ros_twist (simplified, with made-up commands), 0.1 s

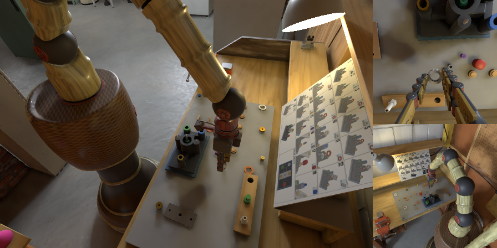R 443 -444 891, -1 1 -100, 64 77 0, 32. Base. Camera 244 -775 1522, 17 65 -74, 94 -34 -8

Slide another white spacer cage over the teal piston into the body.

twist: {linear: {x: -0.089, y: 0.163, z: 0.143}, angular: {x: 0.06, y: 0.11, z: 0.00}}
gripper: {position: 0.023}
cmd_vel: {linear: {x: 0.000, y: 0.000}, angular: {z: 0.00}}
